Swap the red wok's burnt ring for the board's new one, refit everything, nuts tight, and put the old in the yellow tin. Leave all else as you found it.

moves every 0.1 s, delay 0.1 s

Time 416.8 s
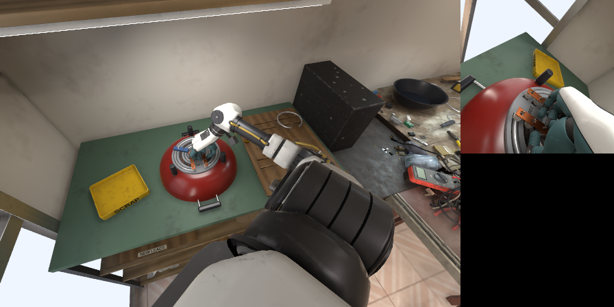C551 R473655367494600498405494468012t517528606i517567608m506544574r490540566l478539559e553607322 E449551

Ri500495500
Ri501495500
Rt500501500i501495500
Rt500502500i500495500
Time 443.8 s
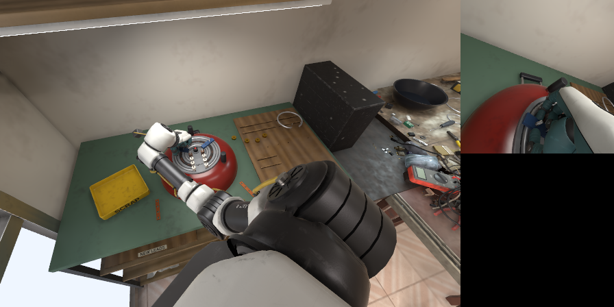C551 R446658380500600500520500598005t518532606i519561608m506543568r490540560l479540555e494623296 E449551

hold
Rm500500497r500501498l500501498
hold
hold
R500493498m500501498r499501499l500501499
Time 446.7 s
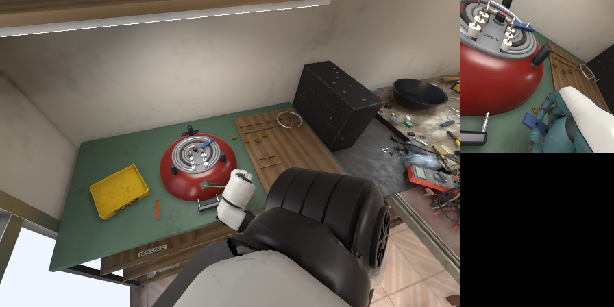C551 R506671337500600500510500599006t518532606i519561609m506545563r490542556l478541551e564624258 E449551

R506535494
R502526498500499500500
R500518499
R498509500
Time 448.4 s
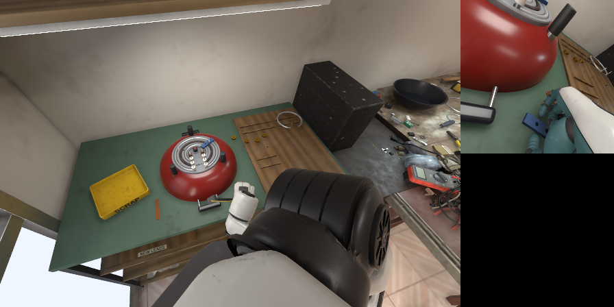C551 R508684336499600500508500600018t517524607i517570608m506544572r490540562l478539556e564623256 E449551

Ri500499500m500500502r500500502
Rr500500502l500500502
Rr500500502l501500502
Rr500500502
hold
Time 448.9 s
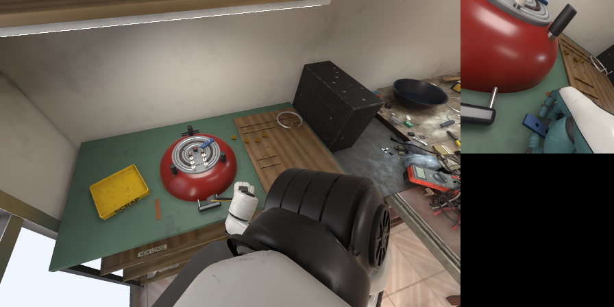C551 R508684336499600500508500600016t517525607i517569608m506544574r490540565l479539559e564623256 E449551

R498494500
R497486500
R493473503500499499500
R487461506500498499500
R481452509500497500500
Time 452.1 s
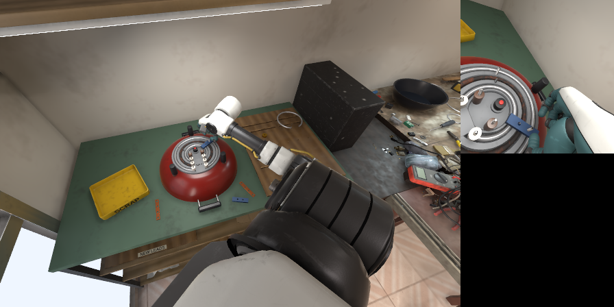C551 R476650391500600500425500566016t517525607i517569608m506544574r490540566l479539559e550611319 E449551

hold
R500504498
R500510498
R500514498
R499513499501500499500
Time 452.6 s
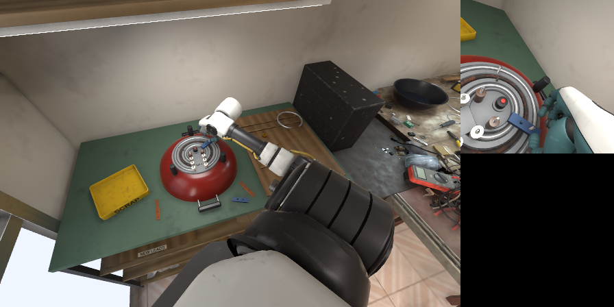C551 R476653391500600500425500566016t517525607i517569608m506544574r490540566l479539559e550613317 E449551

R499512499
R499511498
R500506499500500500500
hold
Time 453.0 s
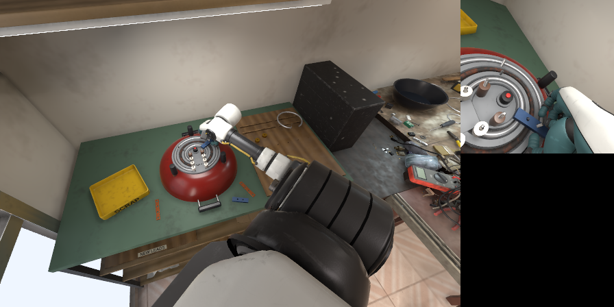C551 R476658391500600500425500566016t517525607i517569608m506544574r490540566l479539559e548615315 E449551

hold
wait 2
Rt500505500i500495500
hold
Ri500495500
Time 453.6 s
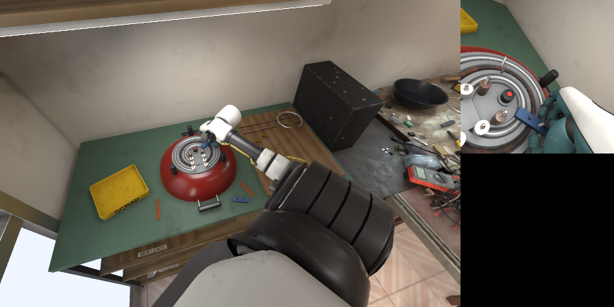C551 R476658391500600500425500566013t517527607i517567608m506544574r490540566l479539559e548615316 E449551

Ri501495500
Rt500501500i501495500
Rt500502500i500495500
Rt500503500i500500499
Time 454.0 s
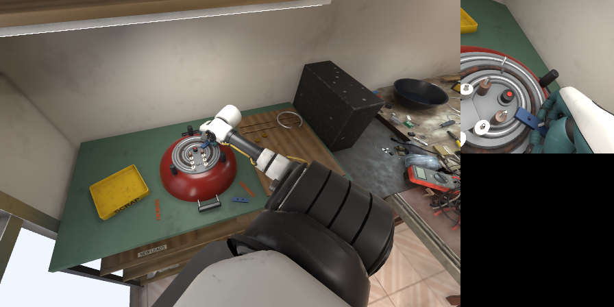C551 R476658391500600500425500566007t517530607i518561608m506544574r490540566l479539559e548615316 E449551

Rt500500499i500498499
Rt501502498i501496498m500500499r500500499l500500499
Rt501504497i501493497m500500497r500500497l500500497
Ri501493497l501500497
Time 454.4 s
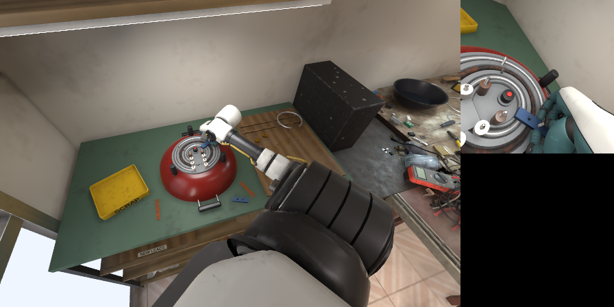C551 R476658391500600500425500566006t518531606i518561608m506544573r490540565l479539559e548615316 E449551

Rt500505498i501492497m500500497r500500497
Rm500500497r500500497l501501498
Rm500500497l500500498
Rm500500497r500500497l500500498
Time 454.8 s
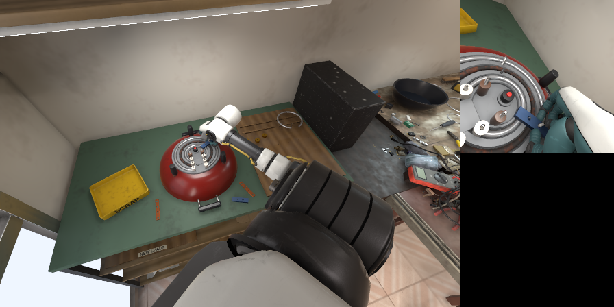C551 R476658391500600500425500566005t518532606i518560608m506544569r490540561l479539555e548615316 E449551

Rm500500497l500500498
R500499499500499500500m500500497r500501497l500501498
hold
Rm500501497l500501499
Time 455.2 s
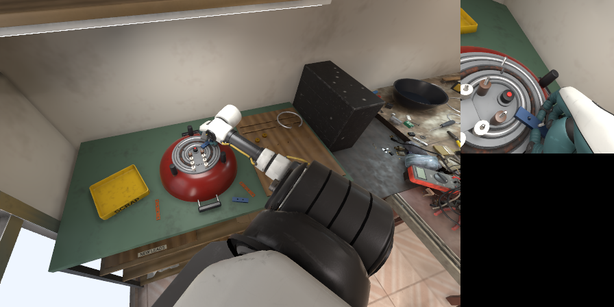C551 R476658391500600500425500566005t518532606i518560608m506544565r490541558l479540553e548615316 E449551

Rr499501499l500501499
hold
hold
R500494499r500501499l500501499
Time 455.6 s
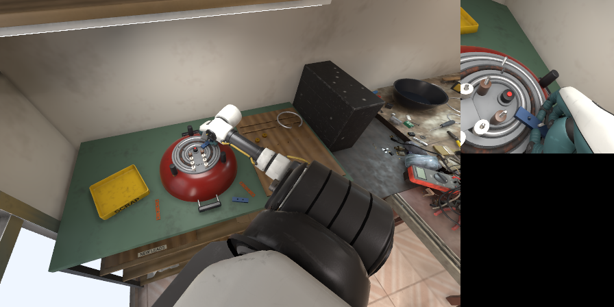C551 R476658391500600500425500566006t518532606i518560608m507545563r490542557l478541552e548615316 E449551

R500488498500501500500
R499481498500504500500
R499476498500507500500
R500476499500513500500
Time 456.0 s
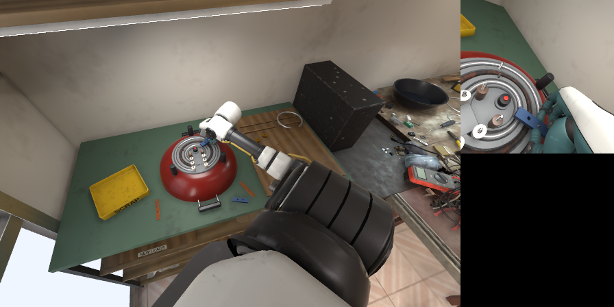C551 R476652391500600500428500569006t518532606i518560609m507545563r490542556l478542551e549613317 E449551

R500478499500517500500
R500480499500520500500
R501481498501520500500
R503483497501520500500
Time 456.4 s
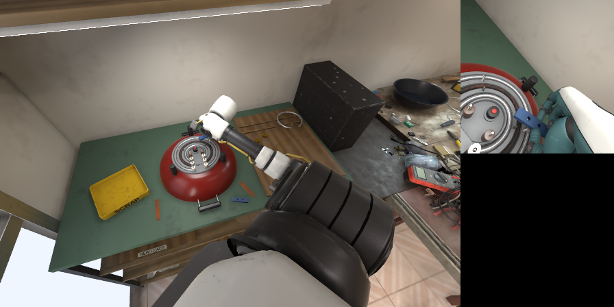C551 R477645391500600500448500586006t518532606i518560609m507545563r490542556l478542551e547614316 E449551

R505486496500520500500
R510489494500520499500
R515492491500520499500
R520495489500520500500
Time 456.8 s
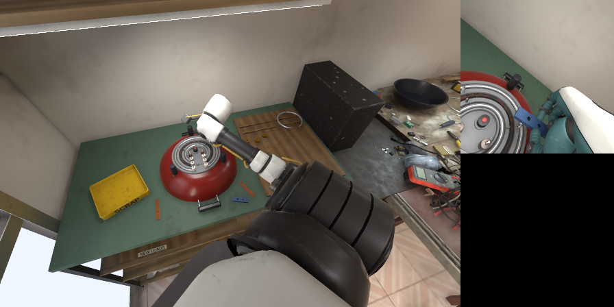C551 R481640389500600500474500597006t518532606i518560609m507545563r490542556l478542551e545617314 E449551

R523497487500520500500
R525498486500520500500
R525498486500520499500
R524498487499520499500
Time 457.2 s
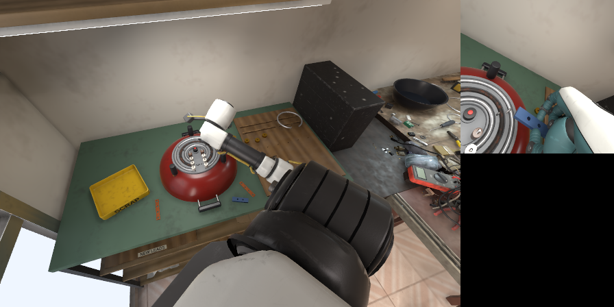C551 R491640384500600501503499600006t518532607i518560609m507545563r490542556l478542551e552616312 E449551

R523499487499519500500
R524499487500519500500
R525500487500520499500
R526501486500520499500t499505498i502492495r500501500
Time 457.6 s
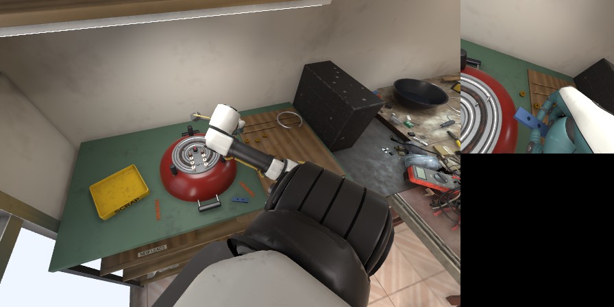C551 R501640379500600500530500595006t518532606i518560609m507545563r490542556l478542551e558613311 E449551

R527505485500520500500
R531512483500520500500
R534520482499519500500
R535529481499516500500
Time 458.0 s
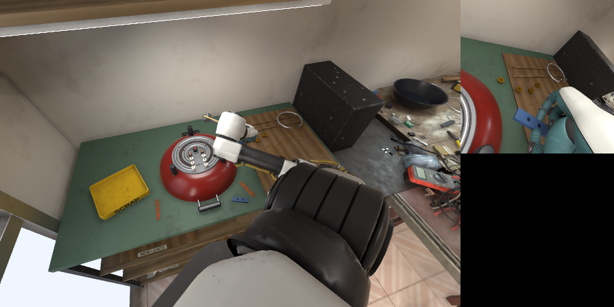C551 R514645373500600500555500583006t517532607i519560608m507545563r490543556l478542551e569607310 E449551

R534535482500512500500
R533539482500511499500
R533540482500510499500
R533540482500510500500
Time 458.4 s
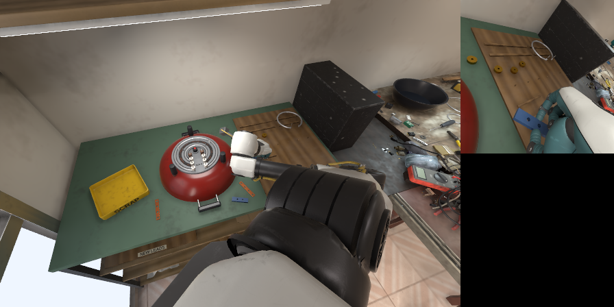C551 R528661366500600500568500573006t517532607i519560608m507545563r490543556l478542551e578603304 E449551

R533540483500510500500
R525537486500508500500
R517533490500506500500
R508526495
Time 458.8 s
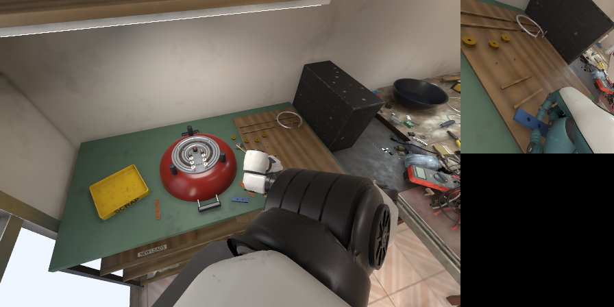C551 R539677360500600500576500565006t517532607i519560608m507545563r490543556l478542551e580607294 E449551

R502518498
R499509499
hold
R499499500
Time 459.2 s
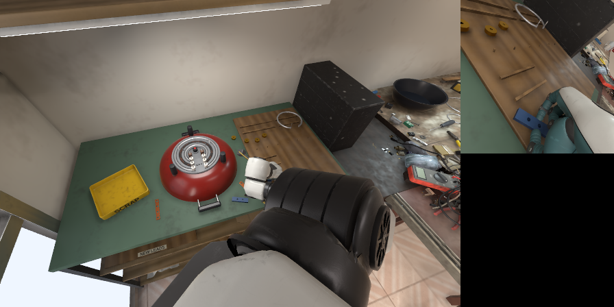C551 R540682360500600500576500565006t517532607i519560608m507545563r490543556l478542551e578610291 E449551

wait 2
Rt500503499i500496498
Rt500501500i500499500
Rt500498500i500502500
Rt500495501i500504500
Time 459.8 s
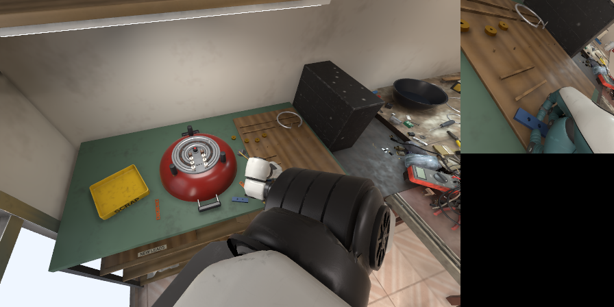C551 R540682360500600500576500565006t517531607i518561608m507545563r490543556l478542551e578610291 E449551

Rt499492499i499509499m500499503r500499502l500499501
Rt500492499i499509499m500499506r500500504l501497503
Ri499505500m500500506r500499504l500499504
Rt501500500i499501500m500500506l500499503
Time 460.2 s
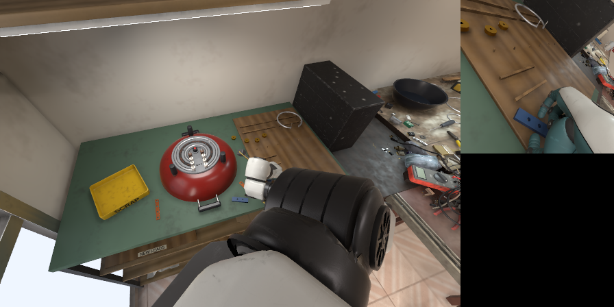C551 R540682360500600500576500564019t516523606i518570607m507544567r490542559l478540553e578610291 E449551

Rt500502500i499499500m500500505r500497504l500501504
R498499501m500500504r500498504l501499504
Rr500499504l501499504
Rt500501500
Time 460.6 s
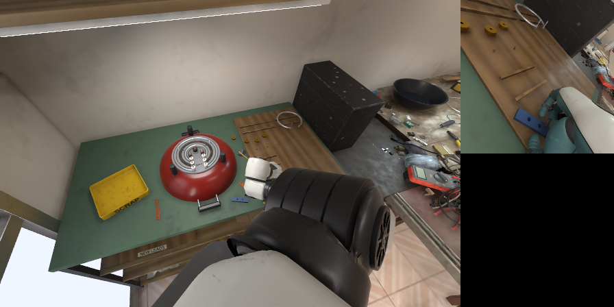C551 R540682360500600500576500564018t517524606i517569607m507544573r490540564l478539558e577611291 E449551

hold
Rr500500501
Ri500499501
R498495500
R498487499
R499477500
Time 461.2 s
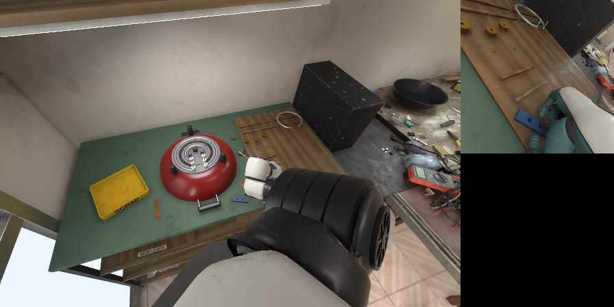C551 R540681360500600500576500564016t517525606i517569608m507544574r490540566l479539560e579609292 E449551

R499468500
R499467500i500501499
R498472500
R498482500
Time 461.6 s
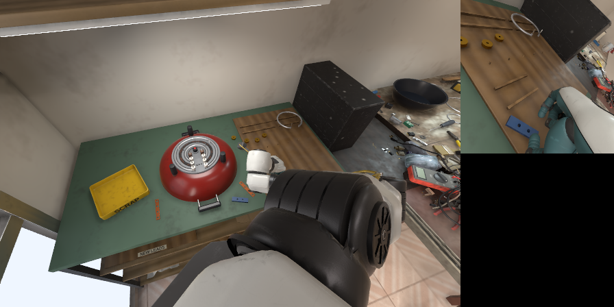C551 R540669360500600501576500565017t517525606i517569608m507544574r490540566l479539560e586593304 E449551

R498491499
R498497499
hold
hold
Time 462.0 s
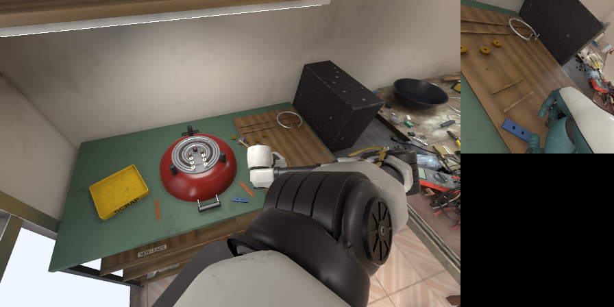C551 R540666360500600500576500564017t517525606i517569607m507544574r490540566l479539560e587589308 E449551

Ri500500501
Rt501498504i500503506m499499504
Rt501488514i501515515m499505523
Rt500475517i501528516m498525543
Rt498469511i505526509m498549542
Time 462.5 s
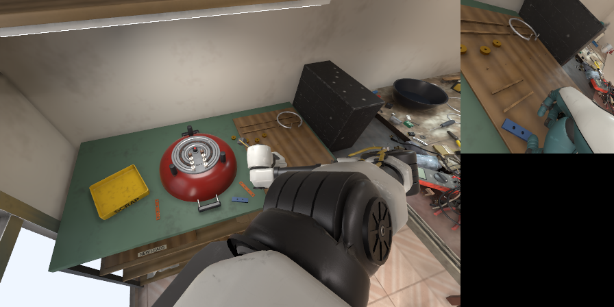C551 R540666360500600500576500564023t518521613i517576616m507543582r490540566l479539560e587589308 E449551

Rt498476503i506518501m500550525
Ri505508499m503537507
Rt499496499m502519501
hold
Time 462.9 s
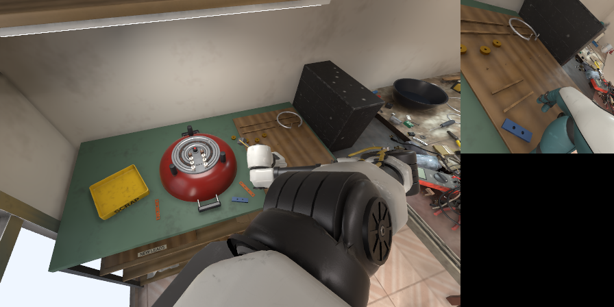C551 R540666360500600500576500564096t516489623i523606624m505602626r490540566l479539560e587589308 E449551

hold
R493493505500497499500t500505501i500495501m500494500
R486487510500493498500t500511501i500488501m500488500
R476478518501488497500t500515501i500487501m500489500
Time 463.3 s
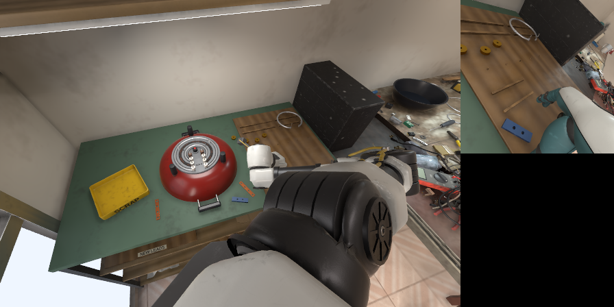C551 R538665361501600500575499566096t515491624i523602625m506603626r490540566l479539560e586589309 E449551

R469472523501485496500t500513500i500489500m500489500
R464468527502482495500t500512500i500489500m500489500
R462467529502481495500t500513500i500490500m500488500
R462466529501481495500t500513500i500490500m500488500
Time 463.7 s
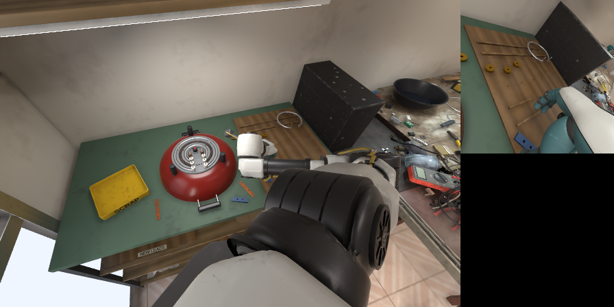C551 R526654371506600502558495581062t515509624i523585626m506587626r490540566l479539560e578598310 E449551

R462467528501481495500t500511500i500489500m500488500
R465471523500481495500t500509500i500488500m500487500
R468476516500480496500t500509500m500489500
R471483507499480497500t500502500i500493500m500494500
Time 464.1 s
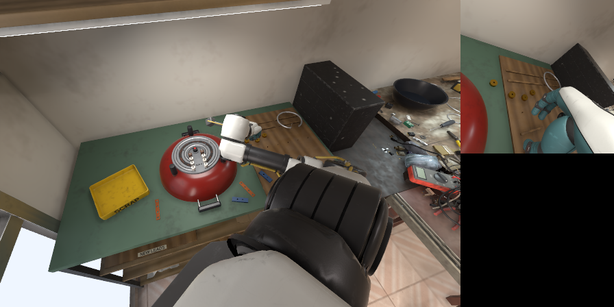C551 R513642381511599505534491593034t515522625i523571626m506571626r490540566l479539560e565608312 E449551

R475490500498480498500t500503500m500497500
R477494494498480499500t500503499i500496499m500497499
R478496491498480499500t500502500i500500499m500499500
R479497489497480499500t500501500
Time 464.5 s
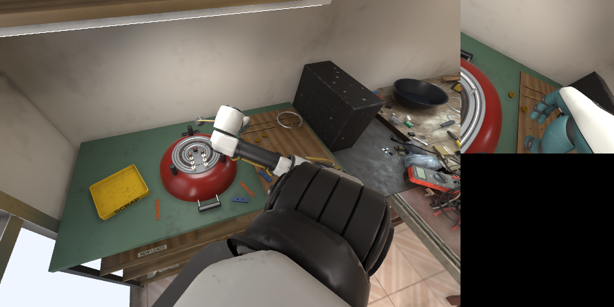C551 R503638381513599506507493600023t515527624i523565625m506566625r490540566l479539560e562610312 E449551

R479497490497480499500
R479497490497480499500
R478498490497480500500
R478498490498480500500
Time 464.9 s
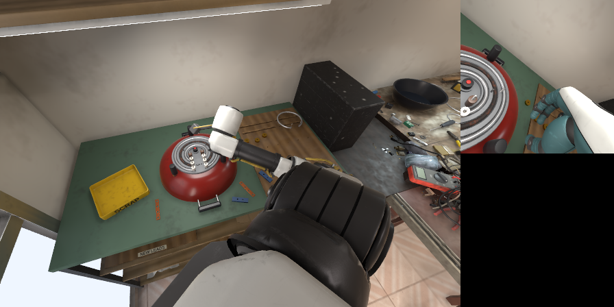C551 R495637378513599505479497598024t515527624i523567625m506566626r490540566l479539560e562610312 E449551

R479498490498480500500
R481497490497480500500
R483497491497480500500
R485498493498480501500
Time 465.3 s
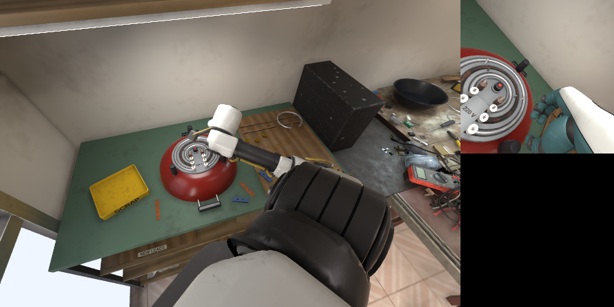C551 R487637374512599505452501588024t515527624i523567625m506566626r490540566l479539560e563608314 E449551

R486499493498480501500
R487498493498480502500
R487498493498480502500
R489499494498480502500
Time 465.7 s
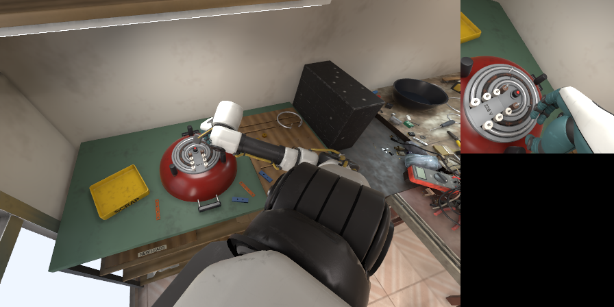C551 R482636371509599506429502571024t515527624i523567625m506566626r490540566l479539560e568600318 E449551

R489499494499480502500
R489499495499480502500
R489499495499480502500
R490499495499481501500
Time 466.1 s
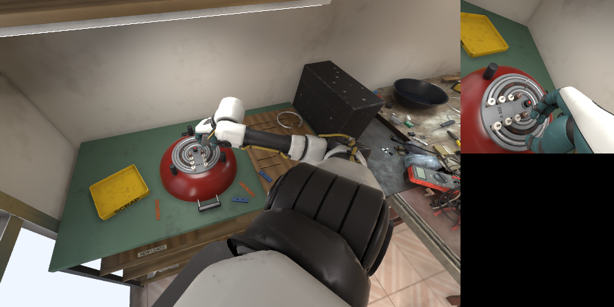C551 R478637369505600506412501548024t515527624i523567625m506566626r490540566l479539560e570593323 E449551

R492500494499481501500
R493501494498480501500
R494502495498480501500
R495503494497480501500
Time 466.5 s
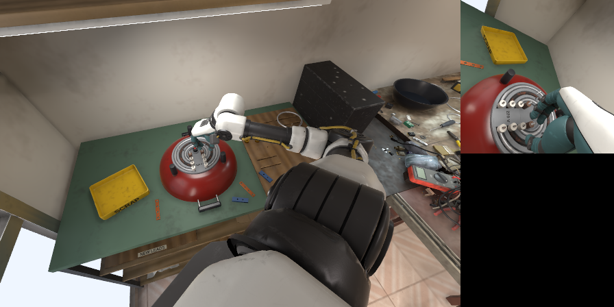C551 R475637367502600505402501522024t515527624i523567625m506566626r490540566l479539560e569591325 E449551

R497505494497480501500
R498507494497481500500
R498510495498484500500
R498514496499490501500
